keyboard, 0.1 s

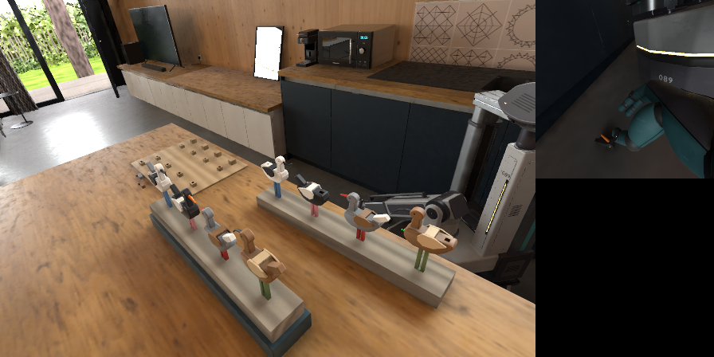R 683 1421 1571, 58 65 50, 65 1 -76, 31, tips 15 25 122, 24 70 122, 7 71 123, -8 32 78, -18 32 70. Base. Camera 1541, -6 54 84, 99 11 0

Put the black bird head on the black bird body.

> f1 x1
